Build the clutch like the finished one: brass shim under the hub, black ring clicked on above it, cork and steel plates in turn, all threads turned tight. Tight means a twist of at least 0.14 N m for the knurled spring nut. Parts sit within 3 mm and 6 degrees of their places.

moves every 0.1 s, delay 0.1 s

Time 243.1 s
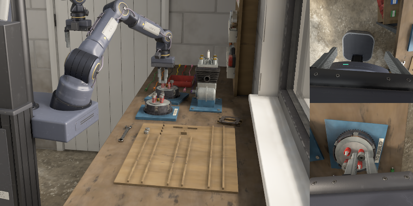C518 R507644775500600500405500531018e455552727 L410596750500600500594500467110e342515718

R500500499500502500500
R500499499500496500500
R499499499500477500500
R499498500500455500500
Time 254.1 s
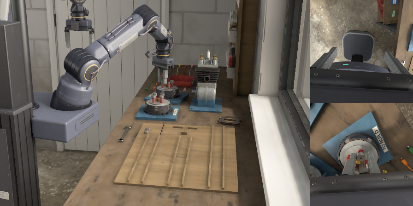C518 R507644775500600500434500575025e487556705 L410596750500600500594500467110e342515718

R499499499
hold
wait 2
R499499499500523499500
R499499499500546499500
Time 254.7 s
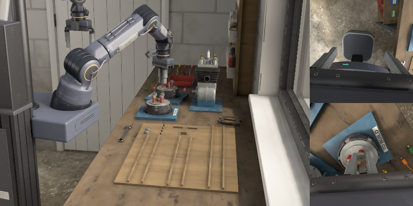C518 R507644775500600500434500575018e487555705 L410596750500600500594500467110e342515718

R499499499500556500500
R499499499500556500500
R499499499500557500500
R499499499500558500500
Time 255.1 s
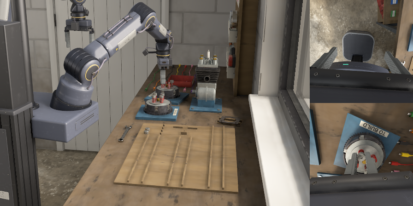C518 R507644775500600500502500600018e483553707 L410596750500600500594500467110e342515718

R499499499500557500500
R499499500500557499500
R499499500500557499500
R499499500500557500500
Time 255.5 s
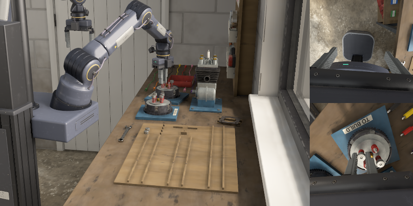C518 R507644775500600500576500565018e479551710 L410596750500600500594500467110e342515718

R499499500500558500500
R499499499500557500500
R499499499500557499500
R499499499500558499500
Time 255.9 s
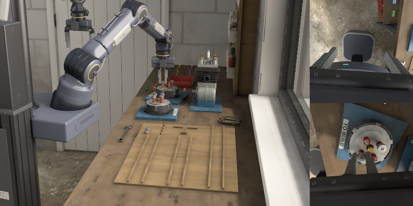C518 R507644775500600500599500488018e475550713 L410596750500600500594500467110e342515718

R499499499500558500500
R500499499501557500500
R500499500500557499500
R499499500500558499500
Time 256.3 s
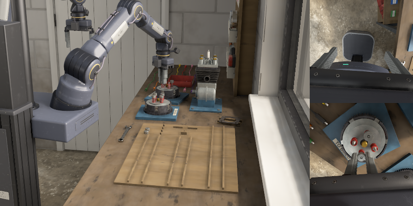C518 R507644775500600500558500418018e470549716 L410596750500600500594500467110e342515718

R499499499500556500500
R499499499501557500500
R500499499500557500500
R500499499500557499500
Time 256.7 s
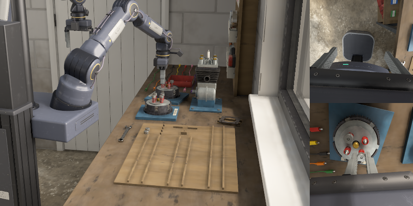C518 R507644775500600500478500402018e465549720 L410596750500600500594500467110e342515718

R499499499500557499500
R499499499500557499500
R499499499500557500500
R499499499500556500500
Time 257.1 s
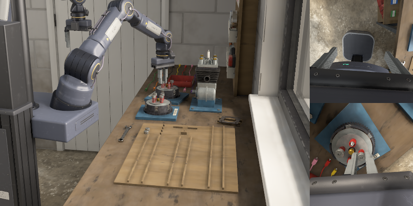C518 R507645775500600500412500452018e460549723 L410596750500600500594500467110e342515718

R499499499500557500500
R499499499500553500510
R499499499500533499507e490506509
R499499499500514499500
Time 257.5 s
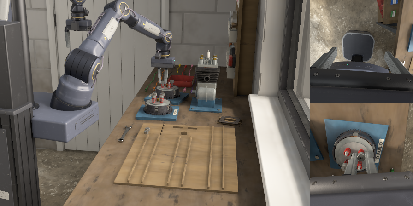C518 R507645775500600500404500529018e456551727 L410596750500600500594500467110e342515718

hold
hold
hold
R499499499500496500500
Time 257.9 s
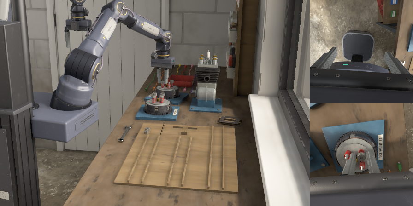C518 R507645775500600500409500541025e454552728 L410596750500600500594500467110e342515718

R499499499500478500500
R500499499500458500500
R500499500500447500500
R499499500500446500500
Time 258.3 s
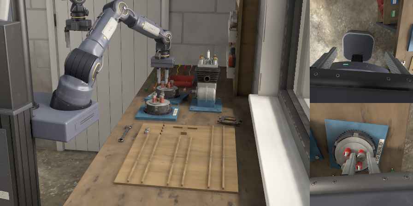C518 R507645775500600500401500511025e456551726 L410596750500600500594500467110e342515718

R499499499500446500500
R499499499500447500500
R499499499500446500500
R499499499500446500500
